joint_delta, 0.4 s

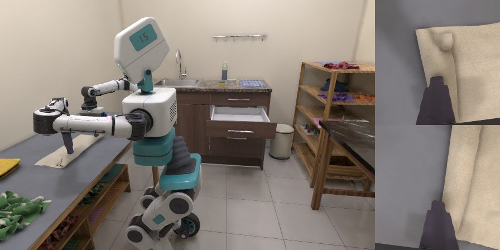R joints 104 31 -95 102 -78 89 -18, 439 -108 835, 0 0 -100, 100 -3 0, 0. L joints 103 27 -97 93 101 -88 153, 472 101 822, 0 0 -100, 100 -4 0, 0. Torso joints 202. Base. Camera -286 1062 1351, 13 -93 -35, -99 -13 -2

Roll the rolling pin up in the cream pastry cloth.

R480502473513476466506500 L499500500500500501500501 B500500500
